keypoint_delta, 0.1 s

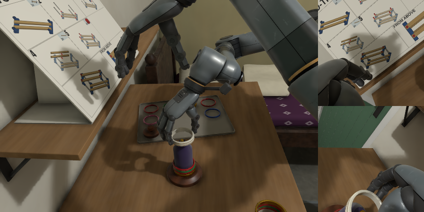R 16 455 565, 0 100 0, -92 0 -39, 66, tips 17 4 123, 27 87 125, 6 87 125, -16 81 121. L -29 186 459, 0 100 0, 99 0 -16, 96, tips 17 13 122, 29 -106 123, 6 -107 125, -18 -107 121. Camera 617, -6 53 85, 99 11 0

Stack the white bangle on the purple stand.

R499524499488500494515500506t501506500i499494500m500499500r500500500 L500500500
